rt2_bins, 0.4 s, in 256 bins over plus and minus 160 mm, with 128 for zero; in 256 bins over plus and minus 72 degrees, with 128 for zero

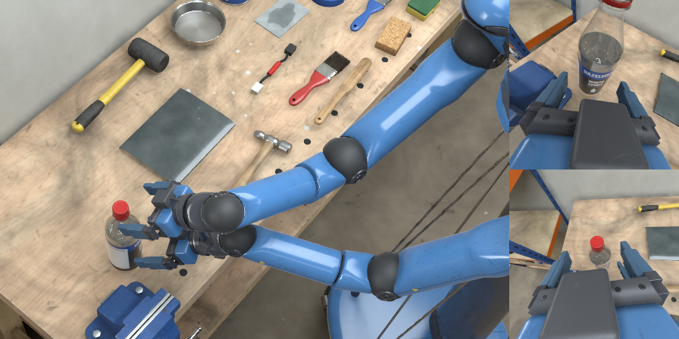R 784 0 1165, 69 -42 -59, -52 -86 0, 94. L 769 -11 1002, 81 -29 -51, -33 -94 1, 94. Camera 766 841 2655, -13 -52 -84, -99 12 8

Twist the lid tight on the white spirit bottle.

0 99 148 153 128 128 145 0 92 141 150 128 128 128 0
